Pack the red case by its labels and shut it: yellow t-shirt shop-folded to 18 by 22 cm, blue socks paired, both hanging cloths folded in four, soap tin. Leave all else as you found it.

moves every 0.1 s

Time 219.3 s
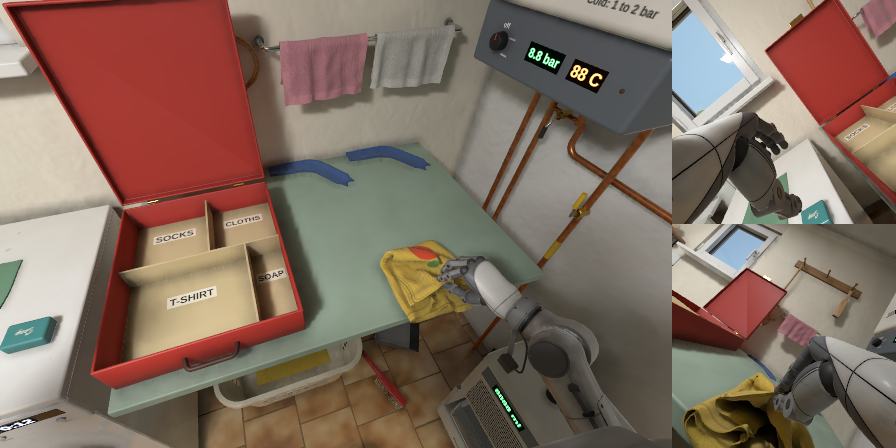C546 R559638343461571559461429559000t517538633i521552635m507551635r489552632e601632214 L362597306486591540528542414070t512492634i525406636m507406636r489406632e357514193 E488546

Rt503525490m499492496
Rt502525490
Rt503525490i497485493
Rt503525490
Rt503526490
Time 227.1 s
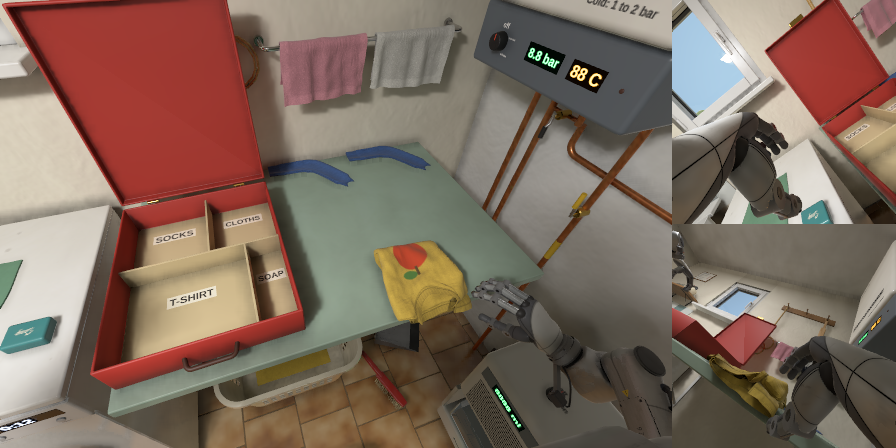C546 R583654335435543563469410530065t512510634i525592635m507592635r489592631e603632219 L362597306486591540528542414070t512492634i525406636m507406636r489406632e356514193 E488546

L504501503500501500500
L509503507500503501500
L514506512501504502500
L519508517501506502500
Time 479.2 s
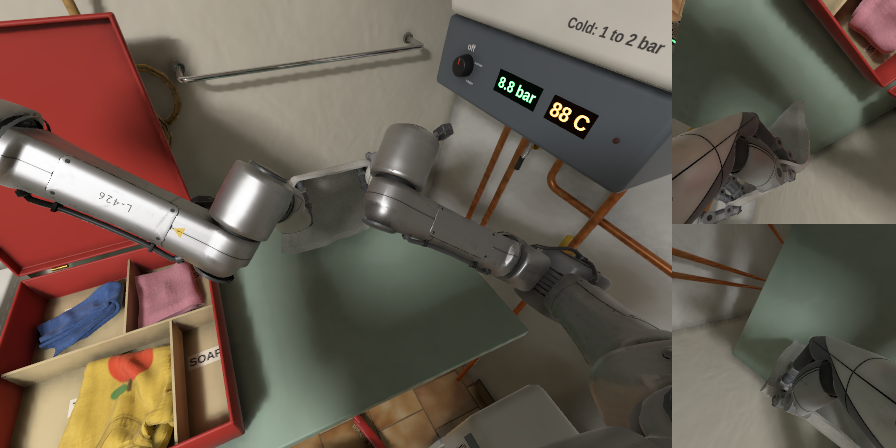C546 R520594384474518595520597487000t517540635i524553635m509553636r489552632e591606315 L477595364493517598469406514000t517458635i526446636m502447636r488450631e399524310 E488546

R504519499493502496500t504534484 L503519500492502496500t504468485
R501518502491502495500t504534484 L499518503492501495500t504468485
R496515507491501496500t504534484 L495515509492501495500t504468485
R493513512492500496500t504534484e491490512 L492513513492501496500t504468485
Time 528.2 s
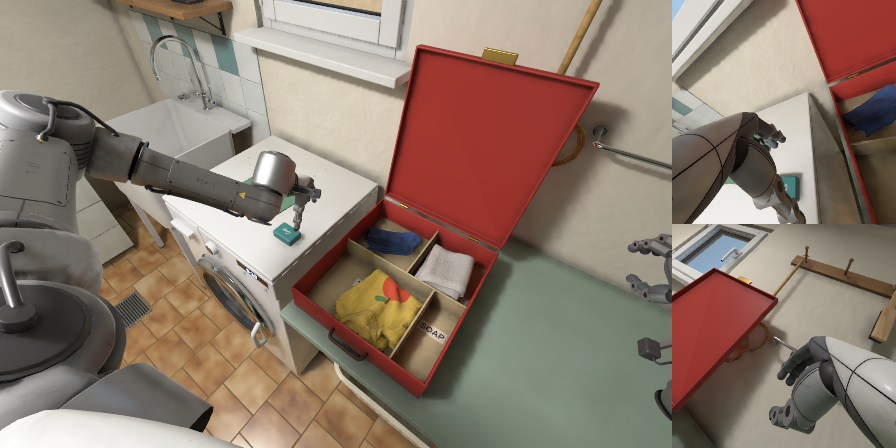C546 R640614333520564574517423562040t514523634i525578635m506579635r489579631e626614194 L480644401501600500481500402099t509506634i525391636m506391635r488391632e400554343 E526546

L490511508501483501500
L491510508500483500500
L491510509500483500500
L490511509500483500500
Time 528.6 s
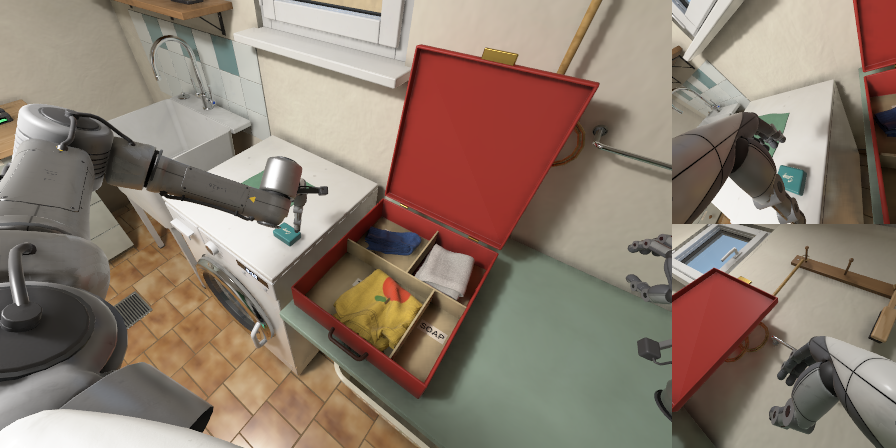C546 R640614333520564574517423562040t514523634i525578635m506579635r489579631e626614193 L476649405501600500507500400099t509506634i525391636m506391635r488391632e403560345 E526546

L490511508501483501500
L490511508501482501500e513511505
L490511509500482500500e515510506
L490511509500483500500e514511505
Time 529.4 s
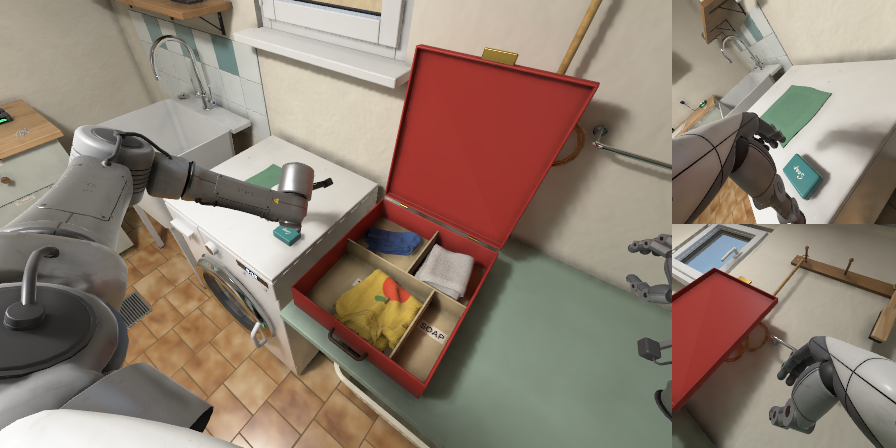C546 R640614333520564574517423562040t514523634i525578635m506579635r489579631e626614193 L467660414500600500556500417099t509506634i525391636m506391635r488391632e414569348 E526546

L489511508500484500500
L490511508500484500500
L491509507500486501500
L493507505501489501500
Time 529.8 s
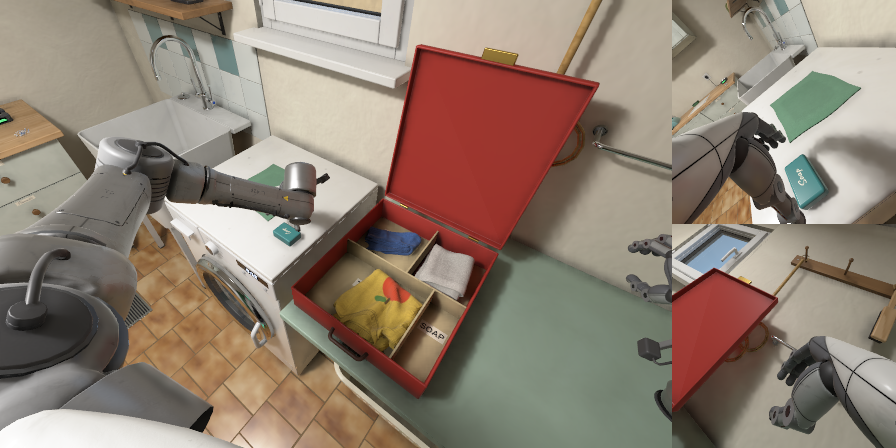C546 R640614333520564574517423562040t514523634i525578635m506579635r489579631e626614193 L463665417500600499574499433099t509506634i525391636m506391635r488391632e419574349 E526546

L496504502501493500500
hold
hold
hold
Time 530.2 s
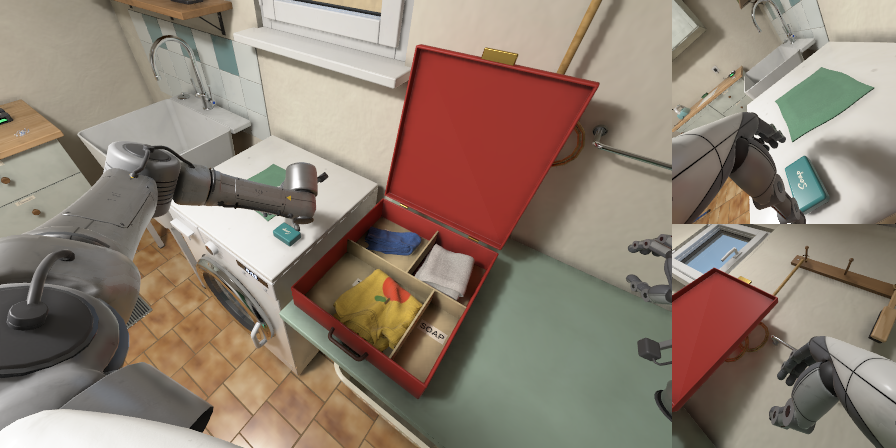C546 R640614333520564574517423562040t514523634i525578635m506579635r489579631e626614193 L462666418500600500578500438099t509506634i525391636m506391635r488391632e421576349 E526546

hold
hold
L499499500
hold
hold
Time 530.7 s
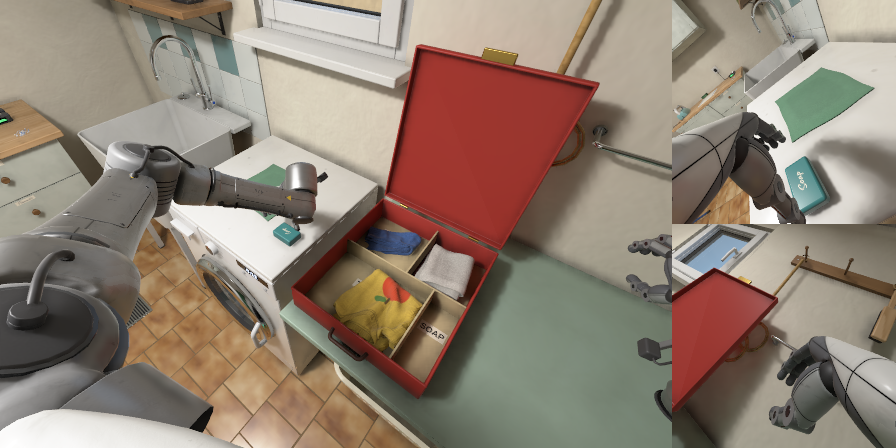C546 R640614333520564574517423562040t514523634i525578635m506579635r489579631e626614193 L462666418500600500578500437099t509506634i525391636m506391635r488391632e421576349 E526546

L500501499t500501500
L501508500t500500499r500501500
L502515500t500495501i499503501m500502500
L502519500t500501500i499500500m500501500
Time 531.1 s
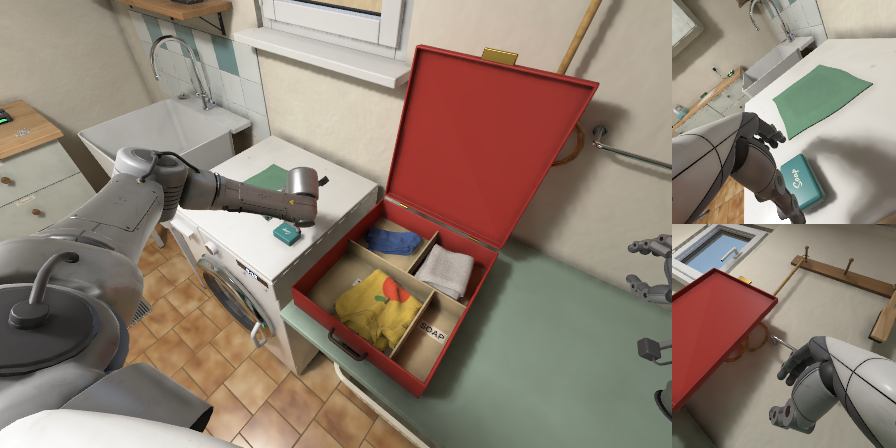C546 R640614333520564574517423562040t514523634i525578635m506579635r489579631e626614193 L462671419500600500578500437097t509505634i525392636m506392635r488391631e423578349 E526546

L502519500t500499500i500502500m500502500r500502500
L501515500i500501499e512509500
L500511499
L500509499
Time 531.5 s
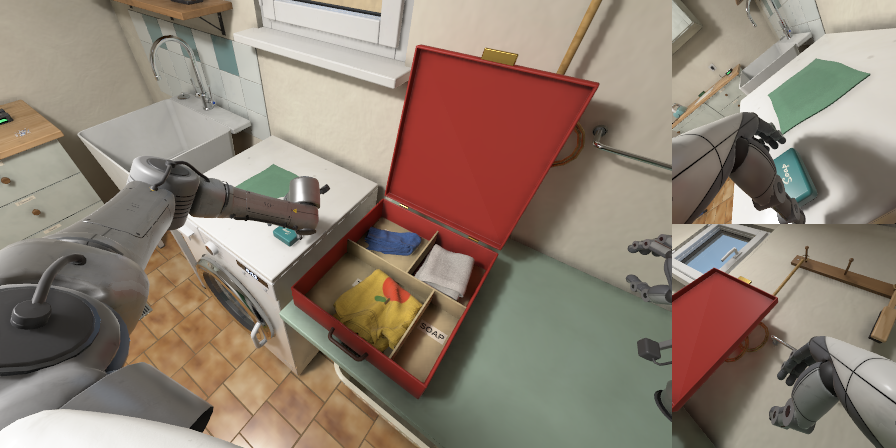C546 R640614333520564574517423562040t514523634i525578635m506579635r489579631e626614193 L463678419500600500578500437095t509505634i525394635m506393635r488393631e426582348 E526546

L499509499i500501500
L499509499t500494501i500504501m500502500
L500509499t500499500i500499500m501500500
L500506499i500499500m500499500
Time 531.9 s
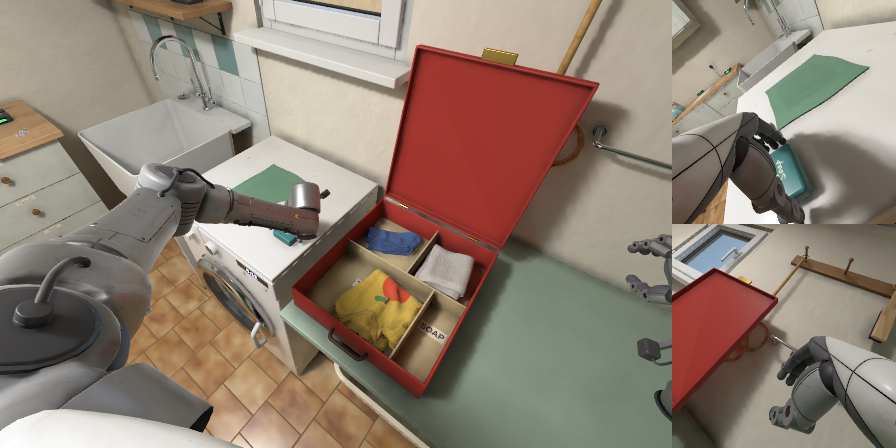C546 R640614333520564574517423562040t514523634i525578635m506579635r489579631e626614193 L463682419500600500578500437092t510503634i525395636m507394635r488393631e428586347 E526546

Lm500499500
hold
Lt500499500i500501500m500501500r500501500
Lt500498500m500499500r500504500
Lt500495501i500502500m500502500
Lt500499500i500500499m500501500r500501500
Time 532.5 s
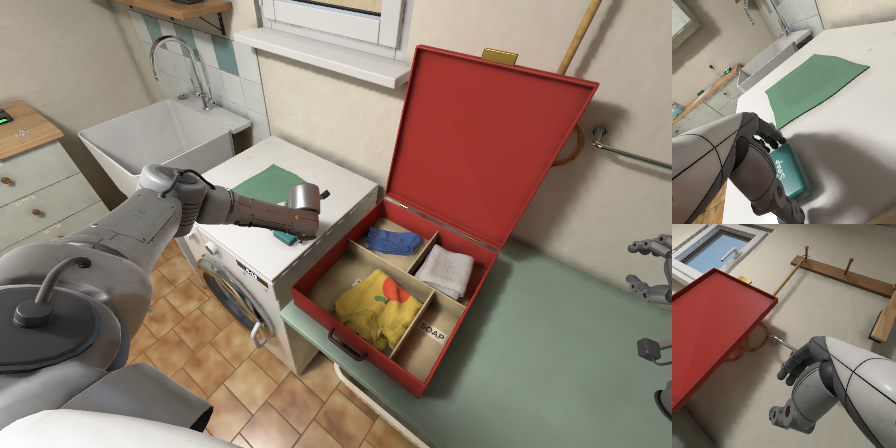C546 R640614333520564574517423562040t514523634i525578635m506579635r489579631e626614193 L463682419500600500578500437092t510502634i525395636m507393635r488396631e428586347 E526546

Li500499500m500500499r500501500
Lt500493501i500504501m500502500
Lt500501499i500502500m500501500
Lt500499500i500501500
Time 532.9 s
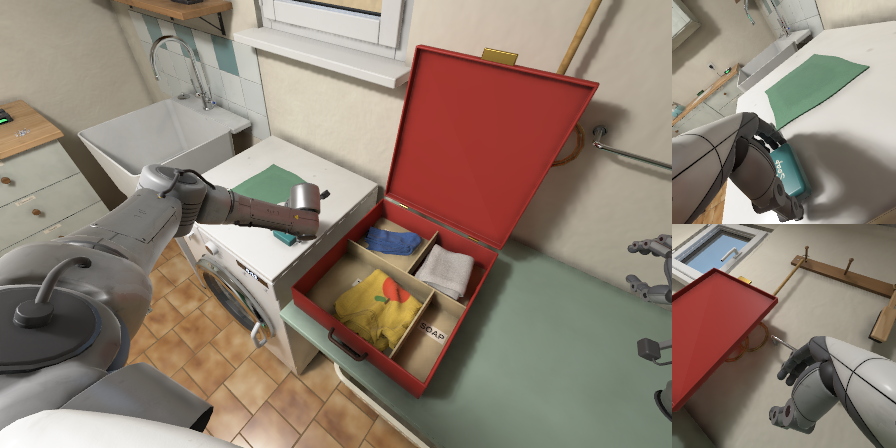C546 R640614333520564574517423562040t514523634i525578635m506579635r489579631e626614193 L463682419500600500578500437086t510499634i525398636m507395635r488397631e428586347 E526546

Lt500493500i500503500m500503500
Lt500499500i500501500m500501500
Lt500493500i500504500m500503500r500504500
Lt500488500i500507500m500505500
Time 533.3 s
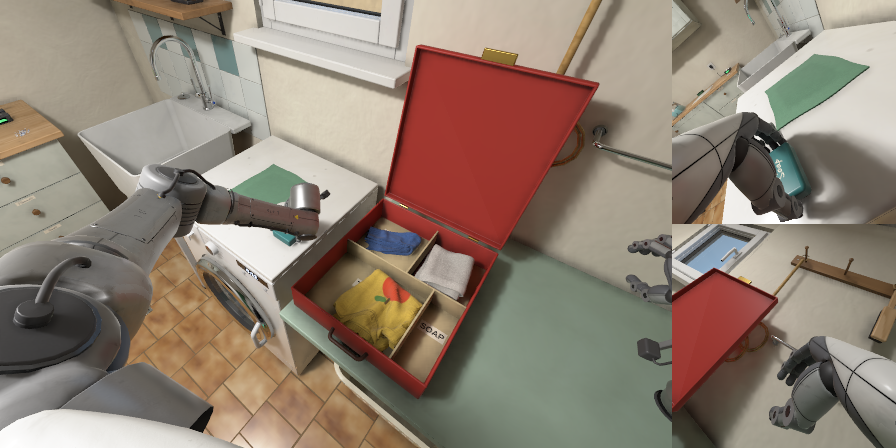C546 R640614333520564574517423562040t514523634i525578635m506579635r489579631e626614193 L463682419500600500578500437080t511495634i525400636m506398635r488399631e428586347 E526546

Lt500481500i500511501m500507500
Lt500483499i500511500m500506500r500504500
Lt500483499i499512500m500506500
Lt500483499i499513500m500506500
Lt500481499i499512500
Lt500481499r500503500
Lt500481499
Lt500481499
Lt500481499
Lt500481499
Lt500481499
Lt500481499
Lt500481499
L499498499t500481499
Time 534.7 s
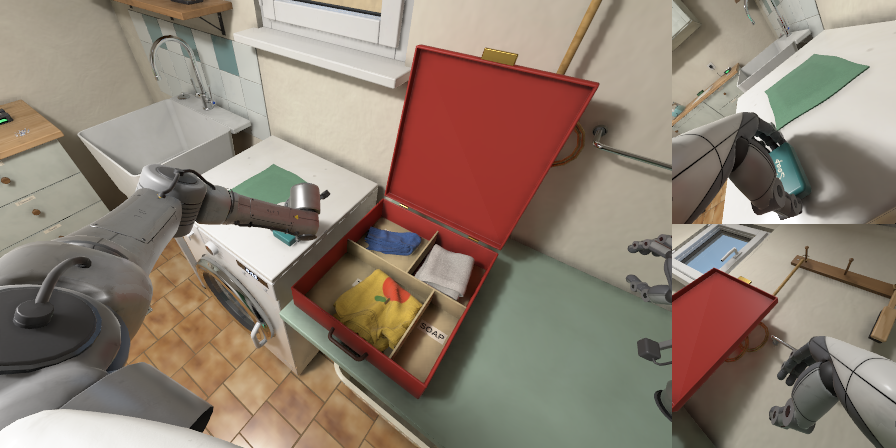C546 R640614333520564574517423562040t514523634i525578635m506579635r489579631e626614193 L463682419500600500578500437075t511493634i525402636m507401635r488401631e428586347 E526546

L499495499t500481499
L500490499t500481499
L500484499t500481499
L500479498t500481499
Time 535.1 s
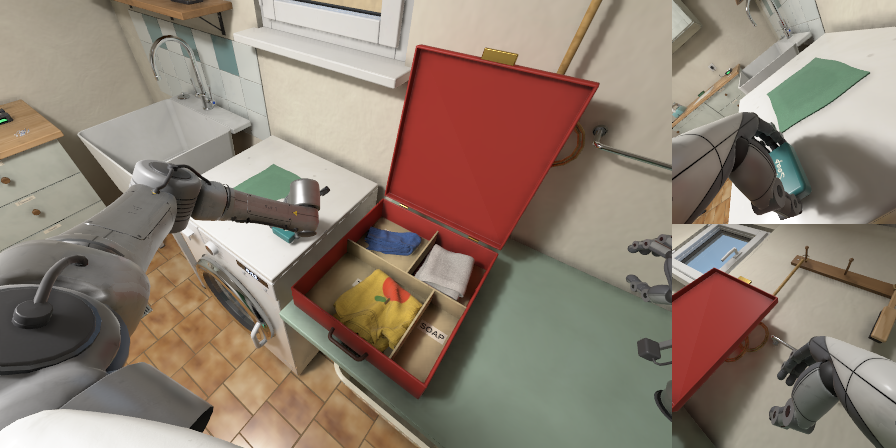C546 R640614333520564574517423562040t514523634i525578635m506579635r489579631e626614193 L463678419500600500578500437075t511493634i525402636m507401635r488401631e427584348 E526546

L504471494500502500500t500481499e491481505
L507463491500505500500t500481499
L510460488500507500500t500481499
L513462485499508500500t500481499
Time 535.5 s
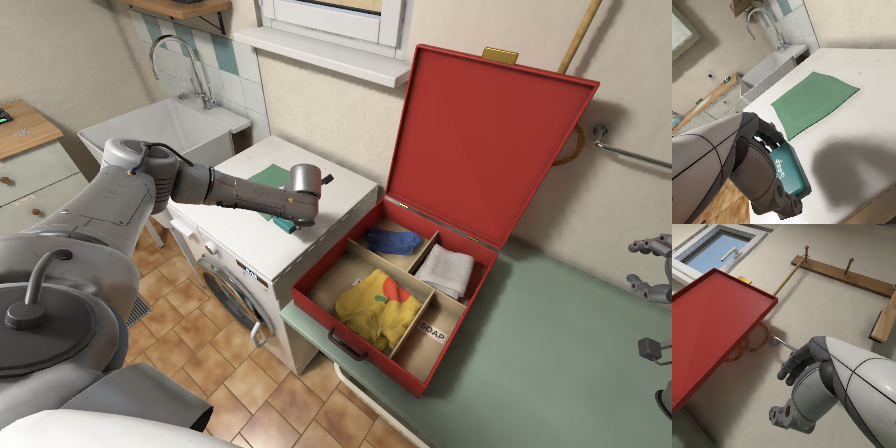C546 R640614333520564574517423562040t514523634i525578635m506579635r489579631e626614193 L466662415500600501573500432075t511493634i525402636m507401635r488401631e420574349 E526546

L517470482499511500500t500481499
L520478479499513500500t500481499
L523483476499515500500t500481499e498489502
L526484474500515500500t500481499e500490502
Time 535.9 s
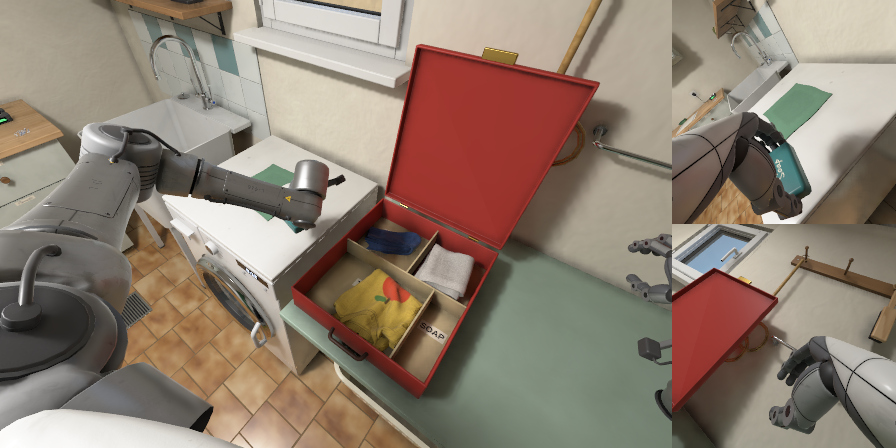C546 R640614333520564574517423562040t514523634i525578635m506579635r489579631e626614193 L476654406500600500558500419075t511493634i525402636m507401635r488401631e416568349 E526546

L528486473500515500500t500481499e502494502
L529488471499514500500t500481499e503497502
L530489471499514500500t500481499e506498503
L530490471500514500500t500481499e510499504
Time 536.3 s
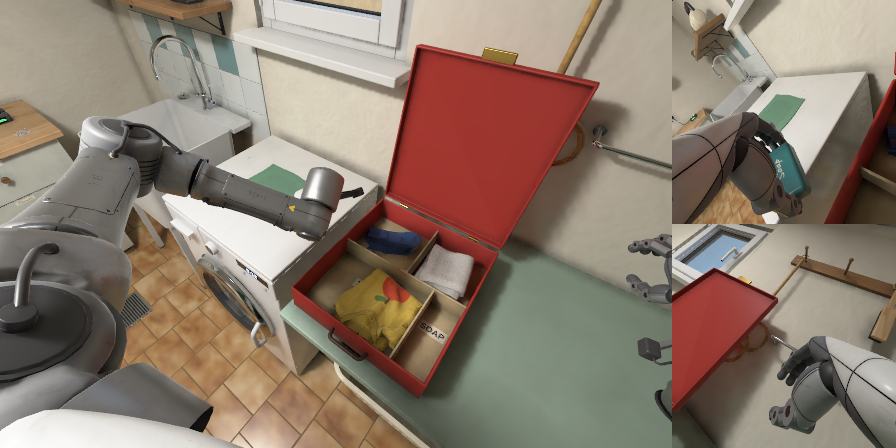C546 R640614333520564574517423562040t514523634i525578635m506579635r489579631e626614193 L488649394500600501539501408075t511493634i525402636m507401635r488401631e417566350 E526546

L530492471500513500500t500481499e511501504
L529494470499513500500t500481499e513503504
L529495470499513500500t500481499e513503504
L530495471500514499500t500481499e515504504
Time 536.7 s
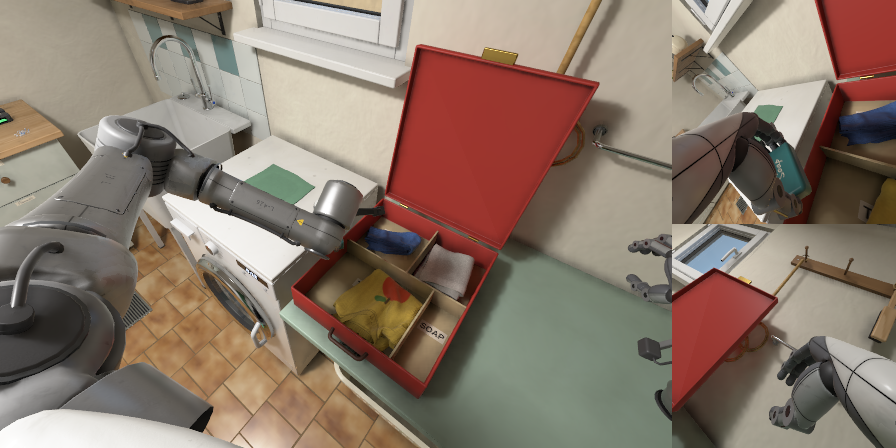C546 R640614333520564574517423562040t514523634i525578635m506579635r489579631e626614193 L501646382500600500520501402075t511493634i525402636m507401635r488401631e421567351 E526546

L530497470500514499500t500481499e516504504
L530498470499514500500t500481499
L529499470499514500500t500481499
L529500470500514500500t500481499
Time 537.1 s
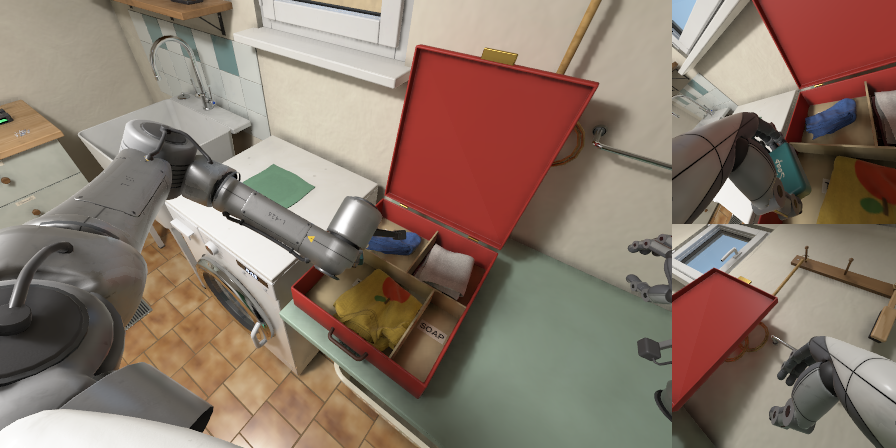C546 R640614333520564574517423562040t514523634i525578635m506579635r489579631e626614193 L514646369500600500499500400075t511493634i525402636m507401635r488401631e428569353 E526546

L529500470500514500500t500481499e521507503
L529500469500514499500t499481498e522505503
L529500469500514499500t499481498e522505503
L529501469499514500500t499481499e524507502
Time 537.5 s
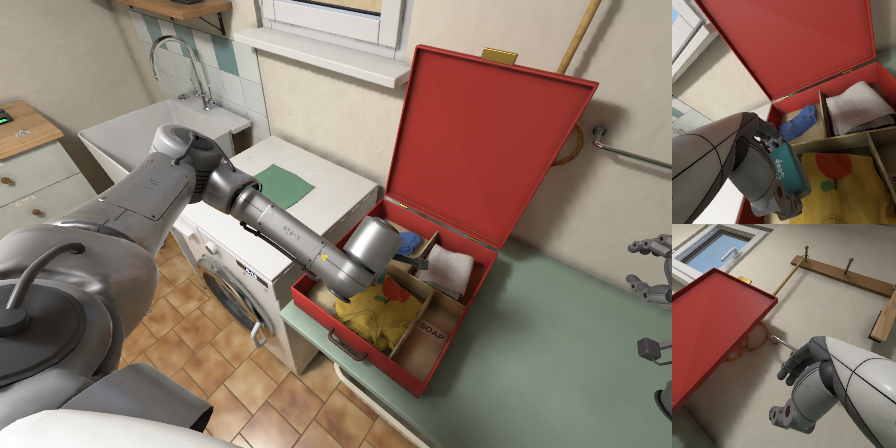C546 R640614333520564574517423562040t514523634i525578635m506579635r489579631e626614194 L527647356500600501478501402075t511493634i525402636m507401635r488401631e437572354 E526546

L528501470499514500500t499481499r501503500e524507501
L528501470500514500500t499481499e525507500
L528501470500514499500t499481499e526505500
L529501470500514499500t499481499e527505499
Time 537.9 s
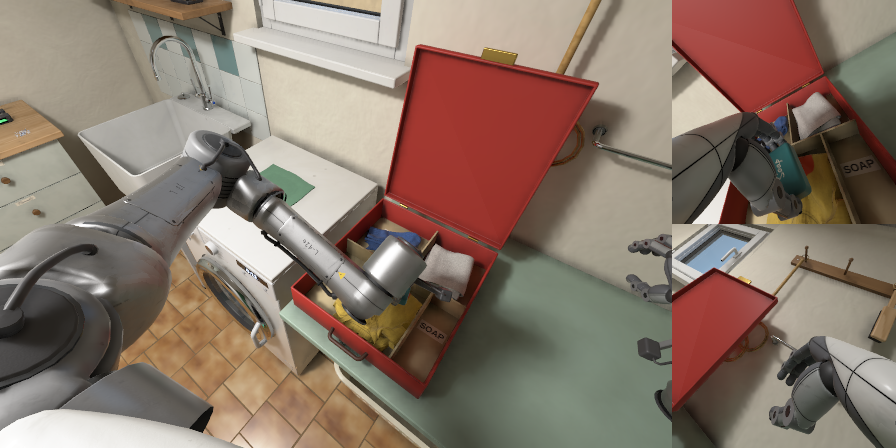C546 R640614333520564574517423562040t514523634i525578635m506579635r489579631e626614194 L540648343500600501458501409075t511493634i525403636m507402635r489401631e448575354 E526546

L529503470500514500500t499481499e527507498
L528504471500514500500t499481499e527506497
L525510474499512500500t499481499r500503500e525508496
L522515478499509499500t500481499e522512494
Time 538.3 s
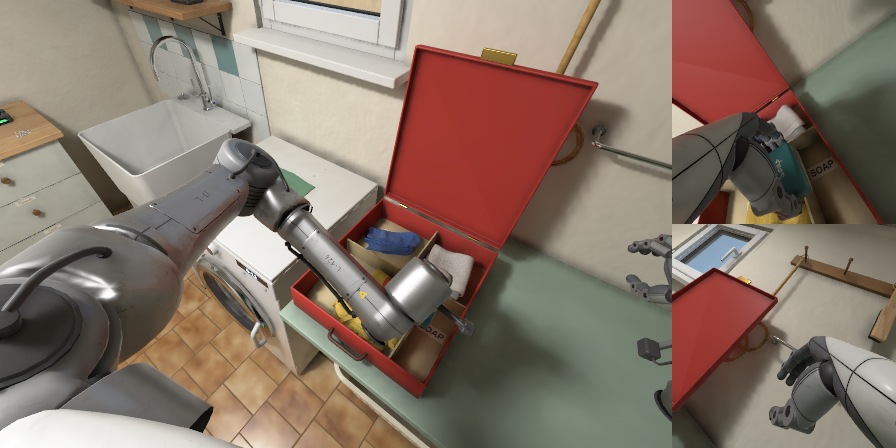C546 R640614333520564574517423562040t514523634i525578635m506579635r489579631e626614194 L552651331499600500442500419075t511493634i525403636m507402635r489401631e460578353 E526546

L517516483500506499500t500481499e516513494
L511512488500504499500t500481499e513510494
L505506493500503500500t500481499
Lt500481499
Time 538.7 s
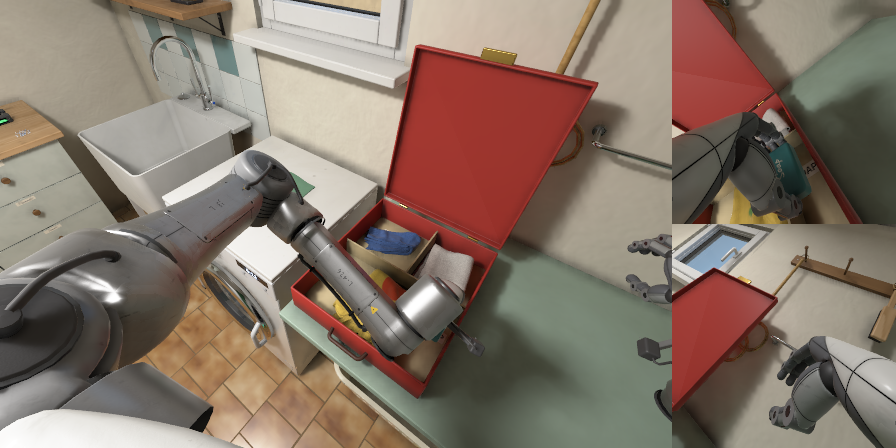C546 R640614333520564574517423562040t514523634i525578635m506579635r489579631e626614194 L556656327499600500437500422075t511493634i525403636m507402635r489401631e466582350 E526546

L498499499t500481499
Lt500481499
Lt500481499
Lt500481499
Lt500481499
L498499500t500481499
Lt500480499
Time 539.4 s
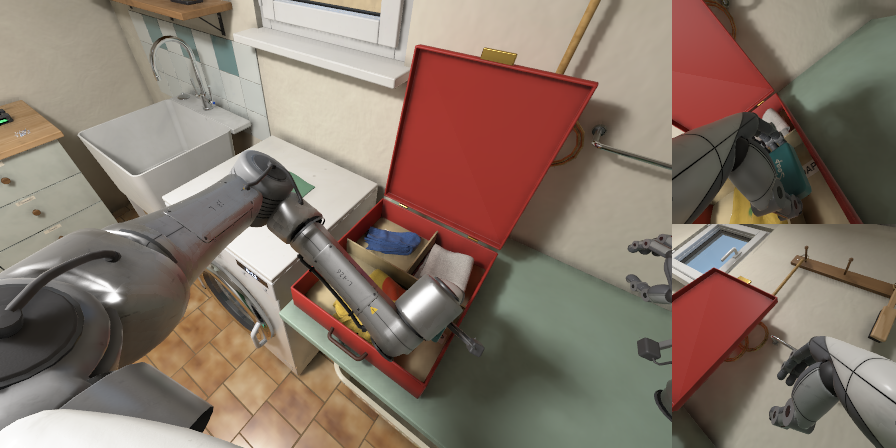C546 R640614333520564574517423562040t514523634i525578635m506579635r489579631e626614194 L556656327500600500437500422075t511493634i525403636m507402635r489401631e466582350 E526546

Lt500480499
Lt500481499
Lt500481499
L499502499t500481499m500505499
L500509499t500480499
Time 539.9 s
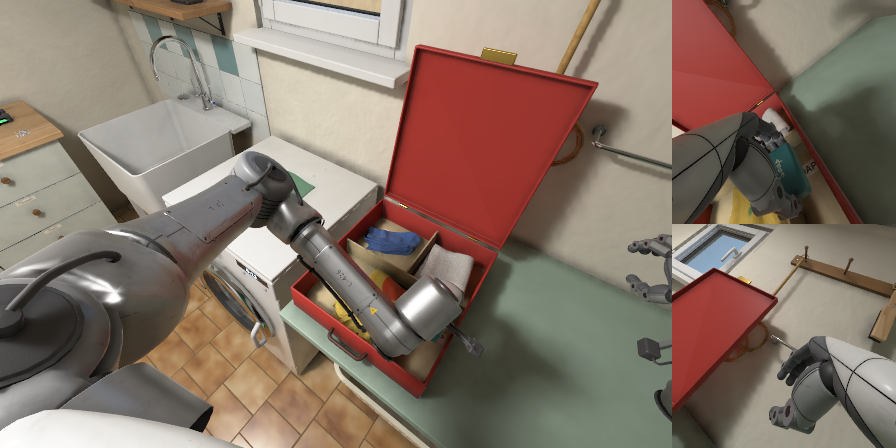C546 R640614333520564574517423562040t514523634i525578635m506579635r489579631e626614194 L556657327500600500437500422075t511493634i525403635m507402635r489401631e466583350 E526546

L500515498t500480499
L500517498t500480499
L499516498t500480499
L499514499t500480499e502508496
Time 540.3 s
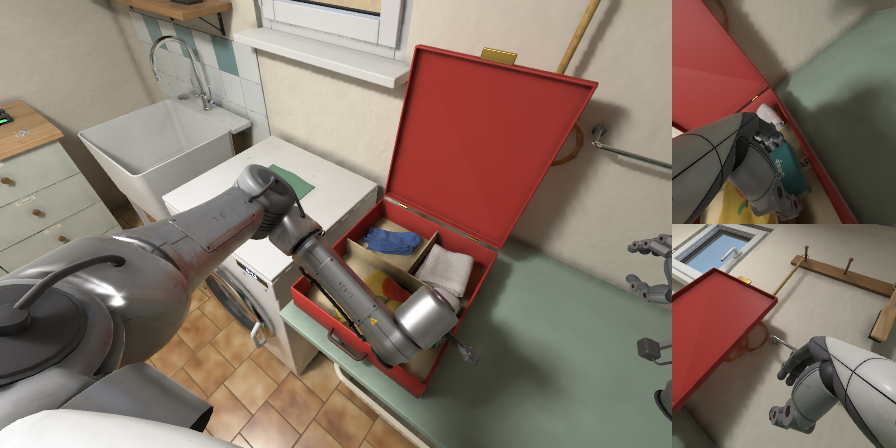C546 R640614333520564574517423562040t514523634i525578635m506579635r489579631e626614194 L557665326499600500437500422075t511493634i525403635m507402635r489401631e466588348 E526546

L499513500t500480499e501506497
L499513500t500480499r499503500e501507497
L498513499t500480499e500508496
L498513500t500480499e500508496
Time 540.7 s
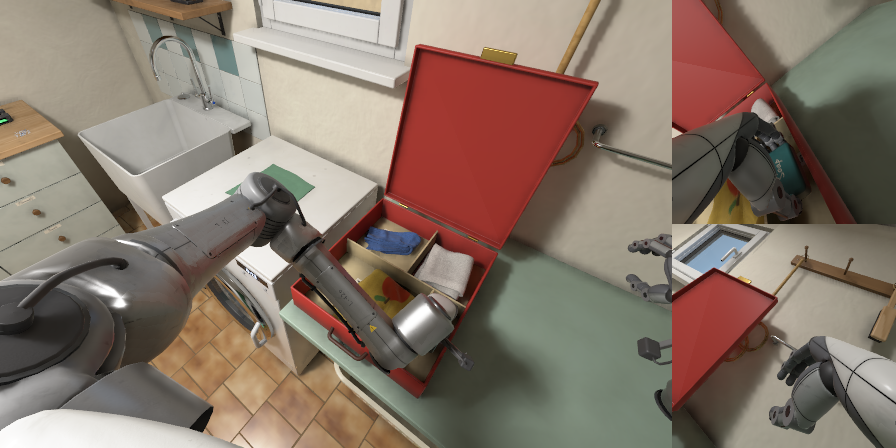C546 R640614333520564574517423562040t514523634i525578635m506579635r489579631e626614194 L557671327499600500437500422075t511493634i525403635m507402635r488402631e466591347 E526546

L499513499t500480499e501507496
L499514499t500480499e501508496
L499511499t500480499e501507496
L498509500t500480499e500505497
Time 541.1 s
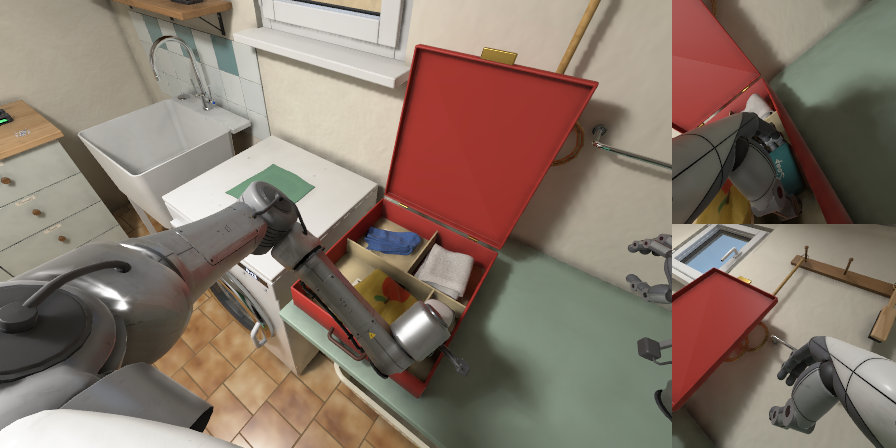C546 R640614333520564574517423562040t514523634i525578635m506579635r489579631e626614194 L557677326500600500437500422075t511493634i525403635m507402635r488402631e466594345 E526546

L498507500t500480499e500504498
L499506500t500480499e500504498
L499505499t500480499r501504500e501503498
L499503499t500480499
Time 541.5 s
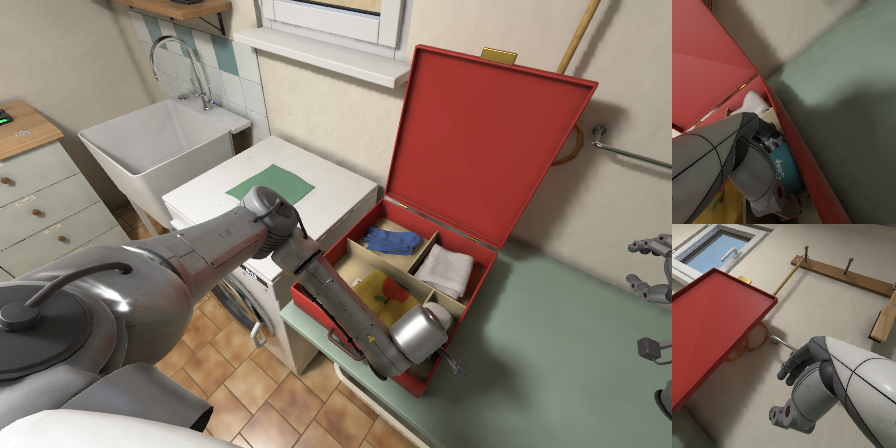C546 R640614333520564574517423562040t514523634i525578635m506579635r489579631e626614194 L557680326500600500437500422075t511493634i525403635m507402635r489402631e467596344 E526546

L499502499t500480499
L499501500t500480499
L498501500t500480499
Lt500480499
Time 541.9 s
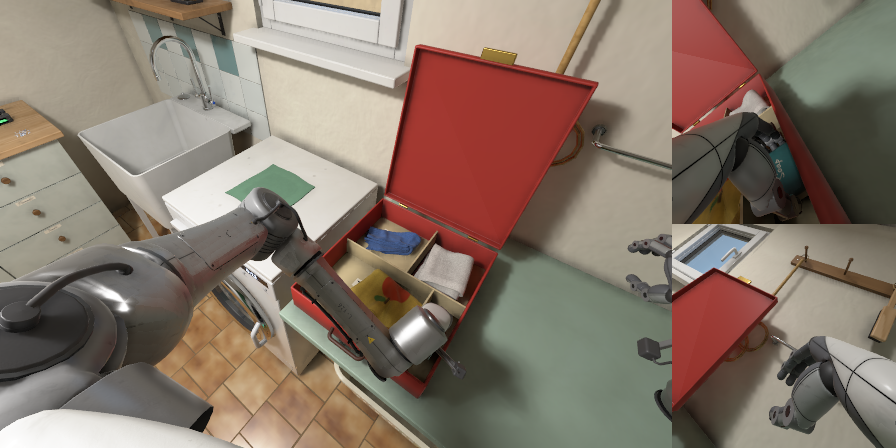C546 R640614333520564574517423562040t514523634i525578635m506579635r489579631e626614194 L557681327500600500437500422075t511493634i525403635m507402635r489402631e466597343 E526546

Lt500480499
L499499499t500480499
Lt500480499
Lt500480499
Lt500485500i500508501m500503500r500503500
Lt500495500i500503500m500501500r500501500
Lt500501500i500499500m500499500r500499500
hold
Li500499500m500499500r500499500
Lt500501500i500499500m500499500r500499500
Lt500502500i500497500m500497500r500497500
hold
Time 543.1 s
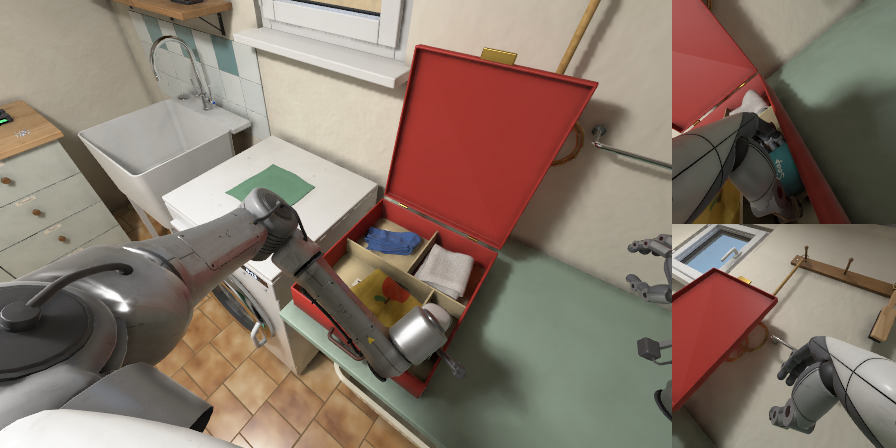C546 R640614333520564574517423562040t514523634i525578635m506579635r489579631e626614194 L557681327500600500437500422082t511497634i525399636m507399635r489399631e466597343 E526546

Lt500502500
Lt499505500i500496500m500496500r500497500
Lt499505500m500497500r500497500
Li500498500
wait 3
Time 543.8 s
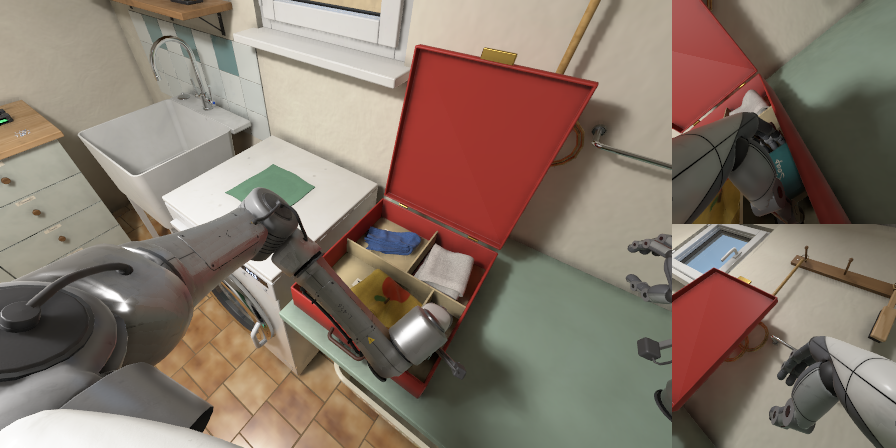C546 R640614333520564574517423562040t514523634i525578635m506579635r489579631e626614194 L557681327500600500437500422091t510502634i525395636m507395635r489395631e467597343 E526546

L499495499
R498498501500500501500t500498500i500502500m500502500r500502500 L499491499
R497492506501500506500t499495500i500505500m500505500r500505500 L499489500
R497486512502500511500t499492500i500508500m500508500r500508500 L499487500
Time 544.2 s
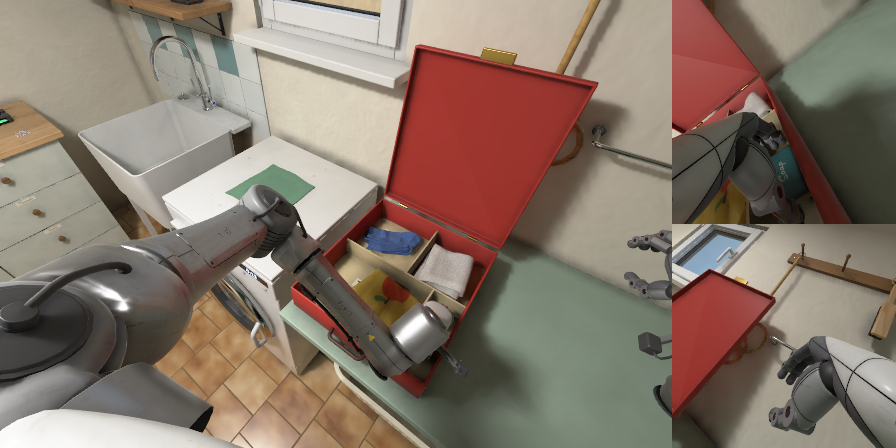C546 R639612335516565575521424561046t514520634i525582635m506582635r489582631e627614195 L557677327500600500437500422091t510502634i525395636m507395635r489395631e466595344 E526546

R497483515502500514500 L499478500e500487507
R497484515502500515500 L498469500e500481510
R496483514502500515500 L498465500e500478511
R496483514503500515500 L497464499500500499500t500499500i500501500m500502500r500503500e499479510
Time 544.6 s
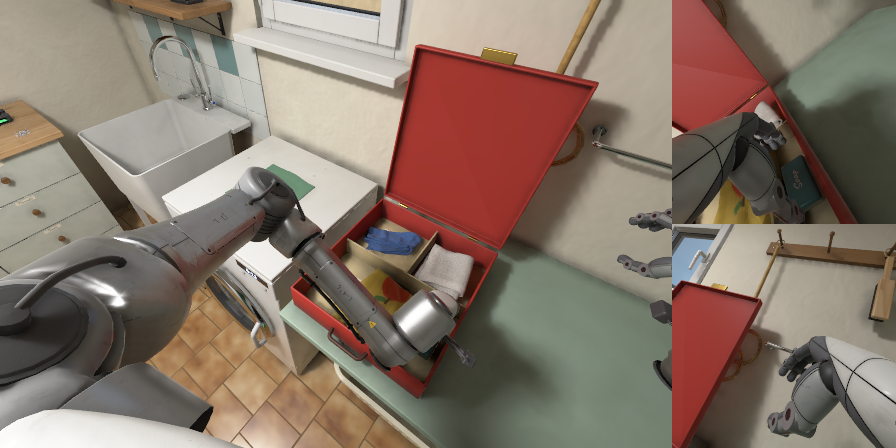C546 R638606341501564577538429559056t513515634i525586635m506587635r489587631e630610201 L556665327500600500437500422091t510502634i525395636m507395635r489395631e466589347 E526546

R496483514503500515500 L491463500503500497500t501496500i500505500m500506500r500506500e492482509
R496484514502500514500 L482465502506500496500t501494500i500506500m500507500r500507500e483485509
R496483515502500514500 L473471506508502494500t501492500i500508500m500509501r500508500e471488508
R496483515502500515500 L466479510509504492500t501491500i500509500m500509500r500509500e460490506
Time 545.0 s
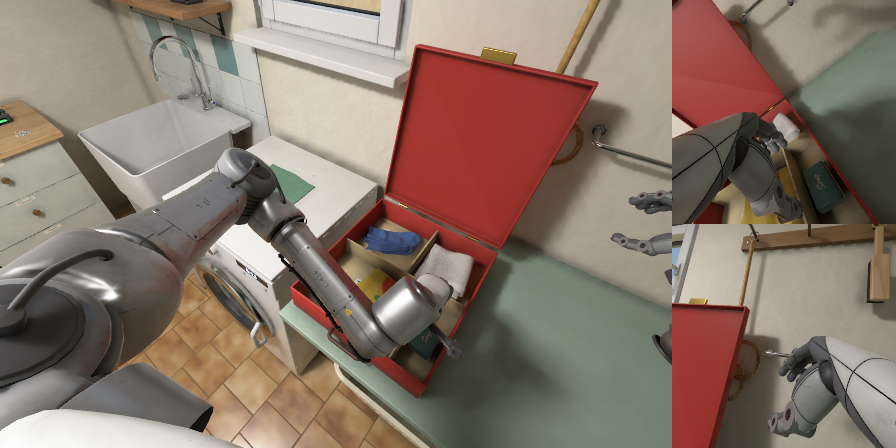C546 R636599348487560579553437557056t513515634i525586635m506587635r489587631e632608208 L549651329508599509436512424076t511495634i525403636m507404635r489404631e458582352 E526546

R496484515502500514500 L463487514508505492500t502490500i500511500m500511500r500511500e452491504
R496484515503500514500 L461491517508505493500t502489500i500511500m500511500r500511500e448491501
R496484514503500515500 L461493518508505493500t502490500i500511500m500510500r500505500e446491498
R497484514502500515500 L461494517508506492500t501497500i500505500m500505500r500505500e445490494
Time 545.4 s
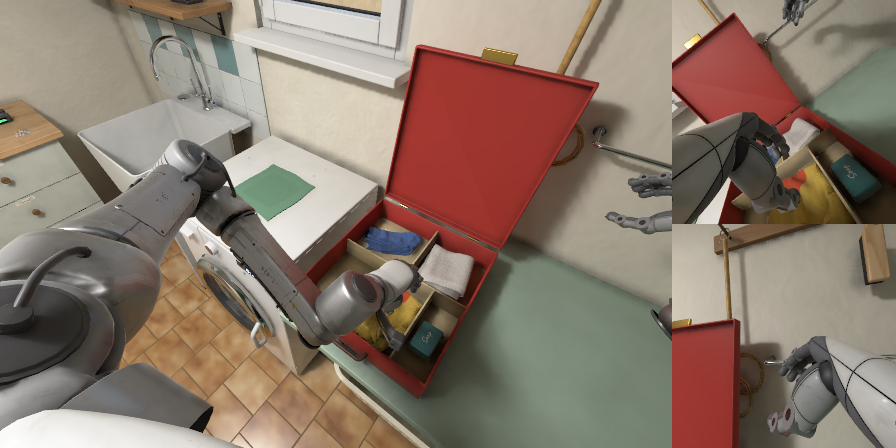C546 R635593355474552581566448555056t513515634i525586635m506587635r489587631e633607215 L534646337520596520433529431050t513483634i525417636m507417635r489415631e437578352 E526546

R497484514502500514500 L462494513508506492500t500497500i500504500m500503500r500504500e446492490
R496485514502501514500 L465492508509506491500t500497500i500503500m500503500r500505500e451492488
R496485514502501514500 L472491500510505489500i500505500m500505500r500505500
R496485515503500515500 L479491492509503488500t501496500i500505500m500505500r500505500
